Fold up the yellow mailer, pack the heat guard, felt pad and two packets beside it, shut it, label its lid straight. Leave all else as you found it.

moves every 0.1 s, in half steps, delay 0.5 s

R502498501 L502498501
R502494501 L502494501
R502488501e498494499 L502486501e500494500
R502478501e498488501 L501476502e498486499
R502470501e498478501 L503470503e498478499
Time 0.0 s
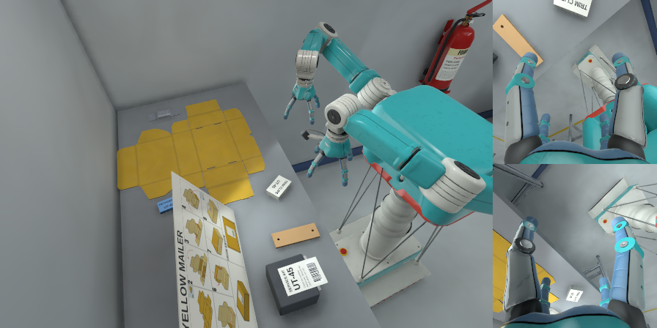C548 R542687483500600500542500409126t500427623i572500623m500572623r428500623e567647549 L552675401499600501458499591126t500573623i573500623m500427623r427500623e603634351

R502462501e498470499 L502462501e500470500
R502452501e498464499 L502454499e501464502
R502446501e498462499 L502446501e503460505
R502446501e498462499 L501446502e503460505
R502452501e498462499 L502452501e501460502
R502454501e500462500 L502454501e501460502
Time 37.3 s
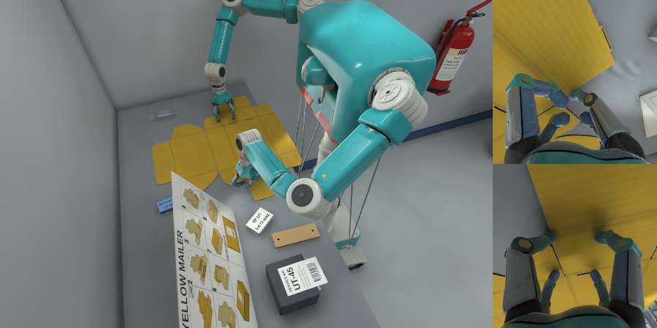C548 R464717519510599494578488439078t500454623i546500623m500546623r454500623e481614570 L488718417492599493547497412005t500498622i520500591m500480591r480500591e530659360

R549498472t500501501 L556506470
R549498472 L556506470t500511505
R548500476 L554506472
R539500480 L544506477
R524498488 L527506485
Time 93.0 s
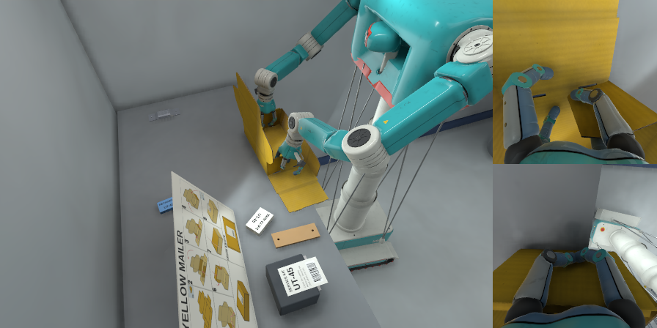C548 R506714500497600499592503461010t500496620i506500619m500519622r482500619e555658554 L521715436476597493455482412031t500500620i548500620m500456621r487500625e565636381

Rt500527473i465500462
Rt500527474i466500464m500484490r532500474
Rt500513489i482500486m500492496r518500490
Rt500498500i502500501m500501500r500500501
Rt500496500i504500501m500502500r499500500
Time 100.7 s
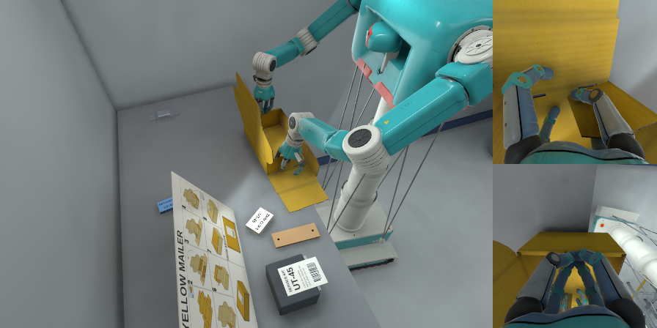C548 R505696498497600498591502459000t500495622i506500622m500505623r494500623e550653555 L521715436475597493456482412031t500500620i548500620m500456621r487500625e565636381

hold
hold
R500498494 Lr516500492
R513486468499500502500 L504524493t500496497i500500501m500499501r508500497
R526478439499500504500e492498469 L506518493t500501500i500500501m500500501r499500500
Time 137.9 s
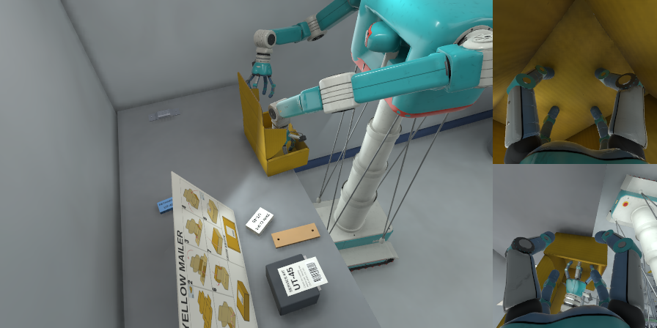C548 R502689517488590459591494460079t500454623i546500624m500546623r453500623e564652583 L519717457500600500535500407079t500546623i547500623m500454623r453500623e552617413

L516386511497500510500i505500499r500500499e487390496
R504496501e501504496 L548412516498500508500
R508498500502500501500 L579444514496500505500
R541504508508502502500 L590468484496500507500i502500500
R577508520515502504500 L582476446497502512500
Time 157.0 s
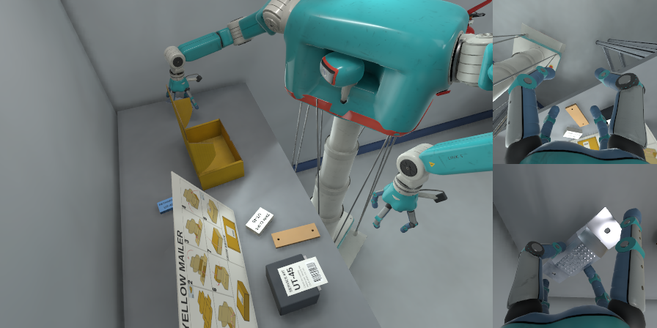C548 R416698523491600503446498416042t500474622i585500617m500529622r424500622e484637553 L586681359497600494554497416079t500546623i546500623m500454623r454500623e617570330

R576486424498518501500
R573490413498506501500
R567492409498500501500e493512488
R558496404e457494492
R547498401e424488482
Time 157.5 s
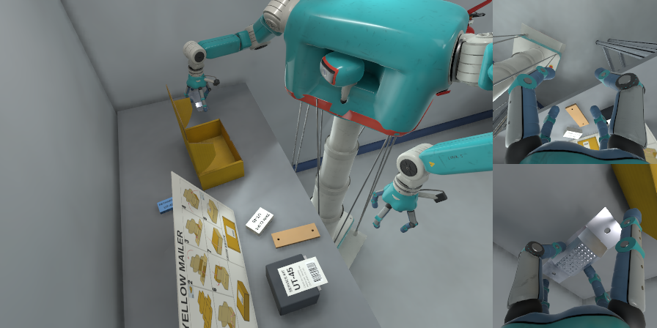C548 R438691515489599503410491457042t500474622i585500617m500529622r424500622e501644555 L586681359497600494554497416079t500546623i546500623m500454623r454500623e617570330

R536500394e405492462
R529500390e397496444
R523502390e397500425
R513508396501500496500e404502412
R487526407503500490500e430510409
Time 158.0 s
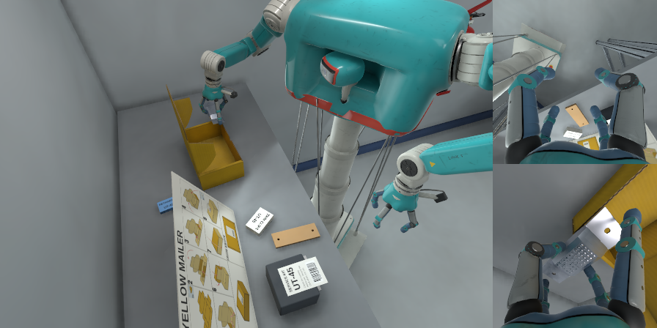C548 R456689490487599503408489461042t500474622i585500617m500529622r424500622e501649551 L587681359497600494554497416079t500546623i546500623m500454623r454500623e617570330

R465546426504502485500e461520418
R469562456504500485500
R485570485503500488500
R493574502502500492500
R495574505502500492500
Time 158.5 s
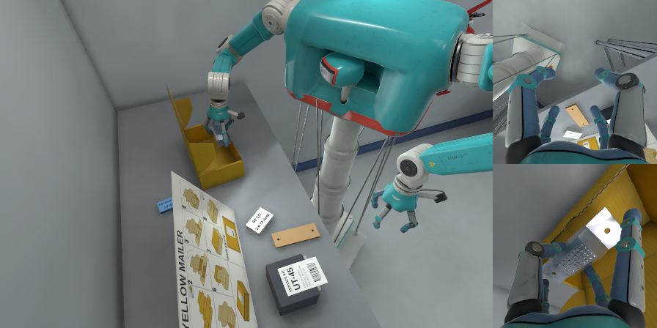C548 R461691462488599504408490461042t500474622i585500617m500529622r424500622e474648534 L586681359497600494554497416079t500546623i546500623m500454623r454500623e617570330

R497562503502500492500
R498546501
R498524499499500498500
hold
hold
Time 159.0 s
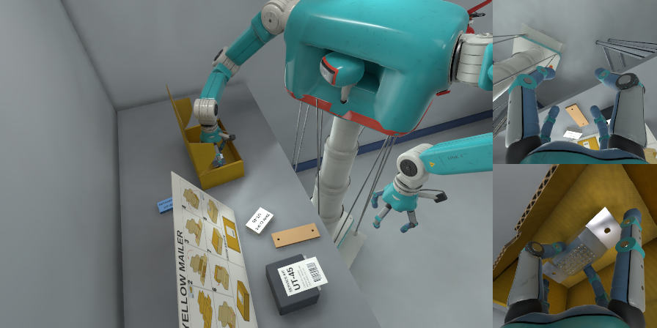C548 R455710454499600508408502462042t500474622i585500617m500529622r424500622e470653521 L586681359497600494554497416079t500546623i546500623m500454623r454500623e617570330

hold
R501508502t500516494m500477491
R501510502t500507498m500491498
R501508502t500499500m500501500
R501506502t500498500m500502501
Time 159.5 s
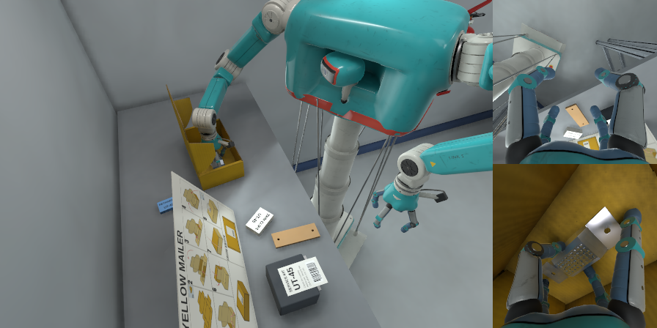C548 R455717454502600508408505462042t500473622i585500617m500529622r424500622e472655519 L587681359497600494554497416079t500546623i546500623m500454623r454500623e617570330

Rt500498500m500503501
Rt500497500m500505501
Rt500490500i505500496m500513502r491500495
Rt500489500i508500494m500516502r488500493
Rt500493500i509500493m500518503r489500493
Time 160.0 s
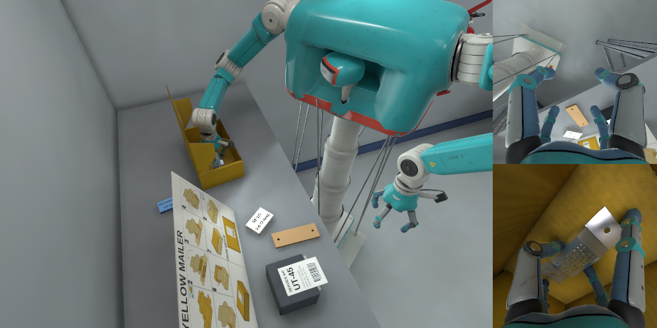C548 R455717454502600508408505462045t500470623i585500617m500529621r424500622e472655519 L587682359497600494554497416079t500546623i546500623m500454623r454500623e617570330

R500502500t500498500m500520503r489500493
R500498500i504500497m500522503r492500494
R500480500500500500500m500521503r493500495
R499460502499500502500m500519502r497500497
R502446501496500505500i502500498m500501500
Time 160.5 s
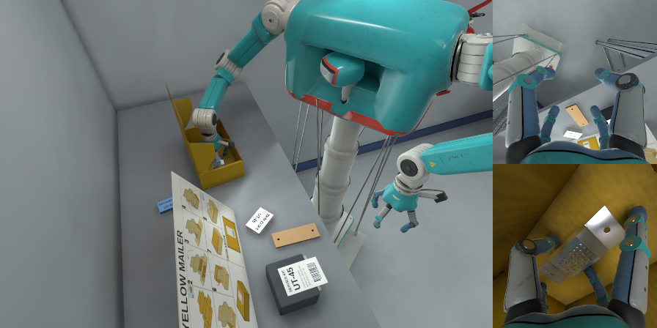C548 R455718455502600508408505462058t500459623i591500613m500531620r416500617e472655519 L587681359497600494554497416079t500546623i546500623m500454623r454500623e617570330

R504438501492500506500m500491499r497500497
R506422502488500511500m500488499
R513410506485498516500m500492500
R531418530486498519500
R553438546489500518500
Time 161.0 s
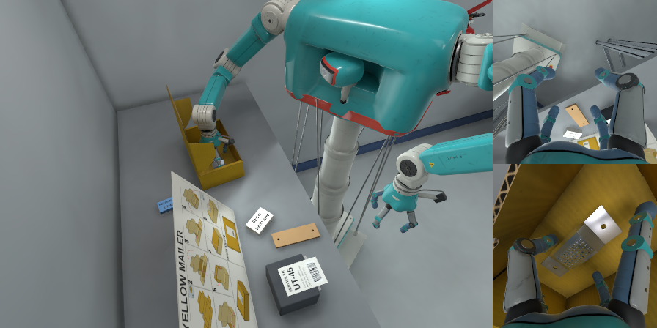C548 R455712454501600507408504462082t500458623i594500610m500554624r406500611e471654520 L586681359497600494554497416079t500546623i546500623m500454623r454500623e617570330

R571464512495500511500
R578484460499500504500
R580492425e488548409
R580494417e470532394
R579494421e462516385
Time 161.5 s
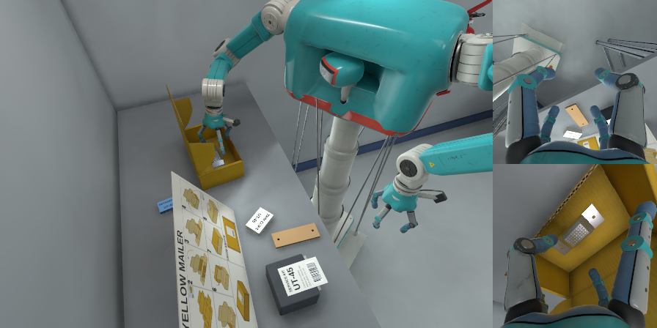C548 R459692458487599496409487461070t500459623i594500610m500542623r407500611e471649530 L586682359497600494554497416079t500546623i546500623m500454623r454500623e617570330

R578494422e466508380
R578494422e475500374
R579494421e485494371
R579494421e492488369
R580494423e502482370
